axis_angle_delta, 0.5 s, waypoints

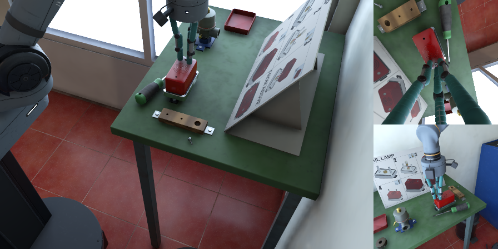R 395 444 90, -1 1 -100, -94 -33 0, 18. Camera 660 -262 706, -22 60 -77, 93 36 1

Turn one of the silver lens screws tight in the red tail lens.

position: -0.1 -0.1 -0.1; rotation: -0.95 -0.30 0.07 0.7; gripper: 0.0
